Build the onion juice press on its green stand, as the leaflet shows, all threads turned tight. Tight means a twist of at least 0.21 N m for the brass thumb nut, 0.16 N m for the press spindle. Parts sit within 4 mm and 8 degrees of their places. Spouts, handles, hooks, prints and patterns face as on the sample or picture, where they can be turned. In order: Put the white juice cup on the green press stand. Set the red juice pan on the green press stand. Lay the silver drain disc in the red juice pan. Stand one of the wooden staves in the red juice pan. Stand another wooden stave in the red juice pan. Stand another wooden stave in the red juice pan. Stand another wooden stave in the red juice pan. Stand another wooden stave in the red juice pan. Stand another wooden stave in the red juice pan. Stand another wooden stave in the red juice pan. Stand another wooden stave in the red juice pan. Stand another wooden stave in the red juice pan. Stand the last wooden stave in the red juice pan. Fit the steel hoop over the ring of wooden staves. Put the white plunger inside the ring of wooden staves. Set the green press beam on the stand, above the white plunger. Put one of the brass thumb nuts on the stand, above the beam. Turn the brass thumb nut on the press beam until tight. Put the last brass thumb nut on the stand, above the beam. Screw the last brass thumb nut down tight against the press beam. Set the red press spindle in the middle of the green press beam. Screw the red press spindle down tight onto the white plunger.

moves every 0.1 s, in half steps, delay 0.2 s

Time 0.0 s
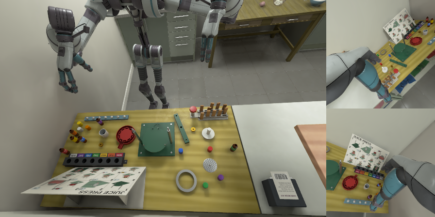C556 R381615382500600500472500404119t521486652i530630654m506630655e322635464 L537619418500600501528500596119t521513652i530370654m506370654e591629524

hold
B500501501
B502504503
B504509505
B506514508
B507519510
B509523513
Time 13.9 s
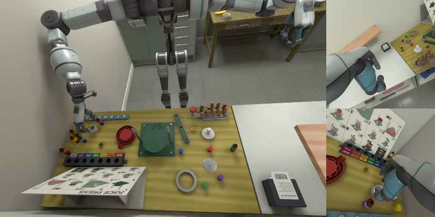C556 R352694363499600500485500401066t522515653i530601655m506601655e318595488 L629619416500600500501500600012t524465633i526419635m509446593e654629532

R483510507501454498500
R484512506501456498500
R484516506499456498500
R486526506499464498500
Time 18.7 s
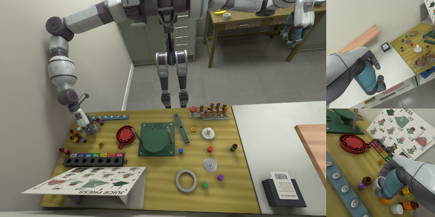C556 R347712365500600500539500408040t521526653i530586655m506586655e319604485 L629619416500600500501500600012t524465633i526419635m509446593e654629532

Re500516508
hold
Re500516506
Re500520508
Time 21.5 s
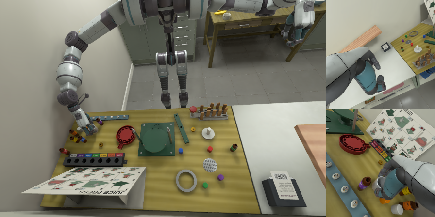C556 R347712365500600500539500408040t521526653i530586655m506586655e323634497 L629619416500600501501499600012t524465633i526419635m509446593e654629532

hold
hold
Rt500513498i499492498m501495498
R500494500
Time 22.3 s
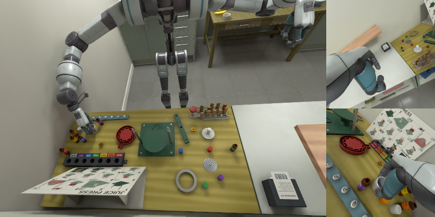C556 R347707365500600500539500408040t521526653i530586654m506586654e322632498 L629619416500600500501500600012t524465633i526419635m509446593e654629532

R506420500501498498500
R525410501501492498500
R567436506500480500500
R605474511502470501500
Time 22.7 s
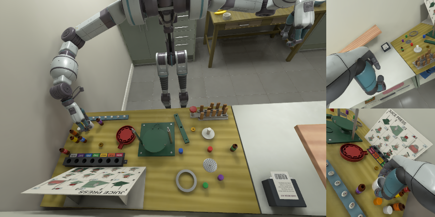C556 R349691365500600499541499409040t521526653i530586654m506586654e320624499 L629619416500600500501500600012t524465633i526419635m509446593e654629532

R624492511502464501500
R625496509500462500500
R624500511501462498500
R624500512501464498500
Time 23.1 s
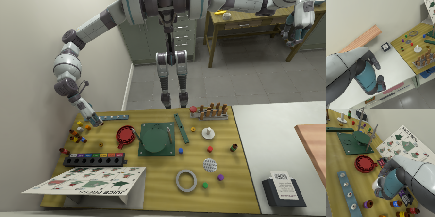C556 R377688367499600500565500424040t521526653i530586654m506586654e323631493 L629619416500600501501499600012t524465633i526419635m509446593e654629532

R624500512501464498500
R624500511501464498500
R624500511501464498500
R624500511501464498500
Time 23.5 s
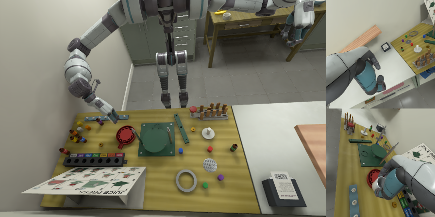C556 R400688370500600500581500441040t521526653i530586654m506586654e329642484 L629619416500600501501499600012t524465633i526419635m509446593e654629532

R624498511501462498500
R624498511500462500500
R624498511500464500500
R624500512501464498500
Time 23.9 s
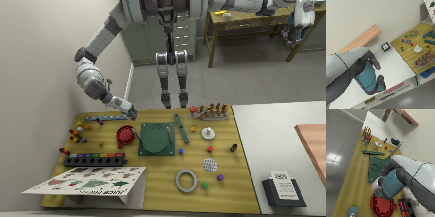C556 R426688372500600500594500466040t521526653i530586654m506586654e340653470 L629619416500600501501499600012t524465633i526419635m509446593e654629532

R624500512501464498500
R612508503500468500500
R583530475500476500500
R550552452501484498500
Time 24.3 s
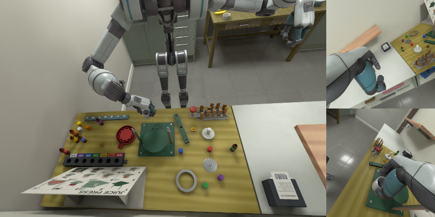C556 R452689374500600499600500491040t521526653i530586654m506586654e355661454 L629619416500600501501499600012t524465633i526419635m509446593e654629532

R521562452
R503560463
R498548480
R498532493
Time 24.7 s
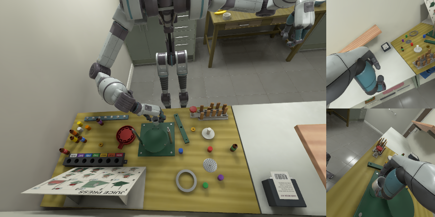C556 R459702364500600501600500499040t521526653i530586654m506586654e365665447 L629619416500600501501499600012t524465633i526419635m509446593e654629532

R500516500
hold
hold
hold
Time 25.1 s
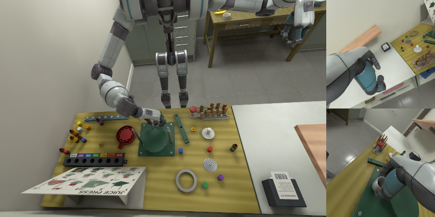C556 R459705364500600500600500498040t521526653i530586654m506586654e366667448 L629619416500600500501500600012t524465633i526419635m509446593e654629532

hold
hold
hold
R498498499
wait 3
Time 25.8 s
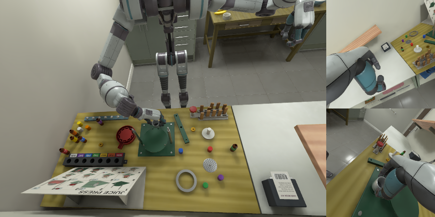C556 R459705364500600500600500498040t521526653i530586654m506586654e366667448 L629619416500600500501500600012t524465633i526419635m509446593e654629532

R502510499501500502500
R504520495503500505500
hold
R501504498
hold
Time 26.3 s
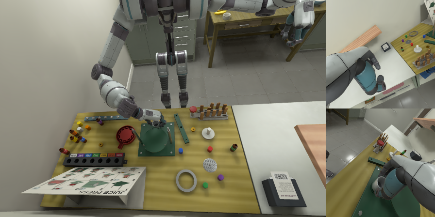C556 R459708363498600501600502498040t521526653i530586654m506586654e367667447 L629619416500600501501499600012t524465633i526419635m509446593e654629532

hold
R500502500
R500506500
R500508500
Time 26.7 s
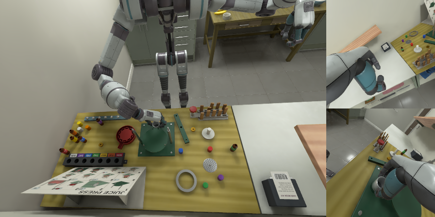C556 R459708363498600501600502498040t521526653i530586654m506586654e367667447 L629619416500600500501500600012t524465633i526419635m509446593e654629532

R500510500
R500510500
hold
R500500500
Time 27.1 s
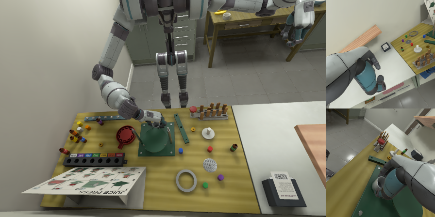C556 R459710363498600501600502498040t521526653i530586654m506586654e367668447 L629619416500600500501500600012t524465633i526419635m509446593e654629532

R500496500
hold
hold
hold
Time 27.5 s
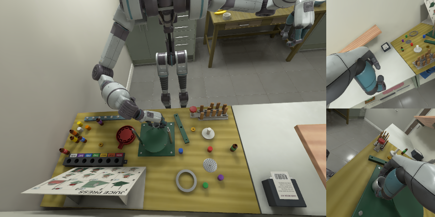C556 R459709363498600501600502498040t521526653i530586654m506586654e367668447 L629619416500600501501499600012t524465633i526419635m509446593e654629532

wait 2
R498500499
R498502499t502513498i499493499
hold
R500502500
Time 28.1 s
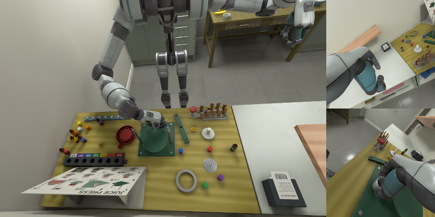C556 R459709363498600501600502498040t521526653i530586654m506586654e367668447 L629619416500600500501500600012t524465633i526419635m509446593e654629532

hold
hold
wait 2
R500504500
R500506500
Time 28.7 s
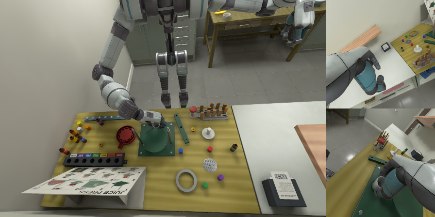C556 R459709363498600501600502498040t522526653i529586655m506586654e367668447 L629619416500600500501500600012t524465633i526419635m509446593e654629532

R499508502
hold
R500498500
R501496498
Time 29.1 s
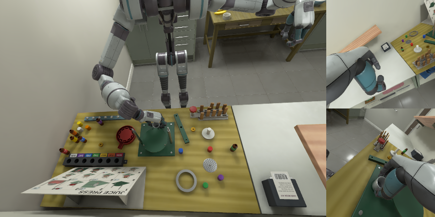C556 R459710363498600501600502498040t522526653i529586655m506586654e367668448 L629619416500600501501499600012t524465633i526419635m509446593e654629532

hold
hold
hold
hold
